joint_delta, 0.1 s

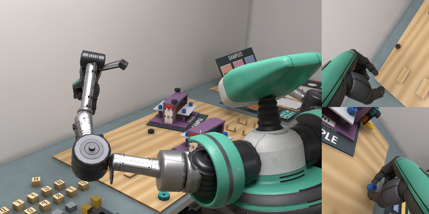R joints 107 48 -79 65 73 -62 -5, 738 -356 894, 8 -25 -96, 95 32 0, 4, tips 15 34 124, 16 61 125, 6 44 67, -10 40 59, -21 39 54. L joints 125 70 -75 94 86 -87 19, 571 360 1052, 0 0 -100, -100 9 0, 15, tips 15 -26 124, 15 -68 126, 7 -44 74, -10 -40 66, -22 -39 60. Torso joints 124. Base. Camera -663 769 1566, 82 -45 -37, -47 -88 2

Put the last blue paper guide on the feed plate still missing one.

R520508482612411430704496t502514496i502487496m500500498r500501498l500501499 L500500500500500500500501t500500500i500500500m500500500r500500500l501500499 B500500500
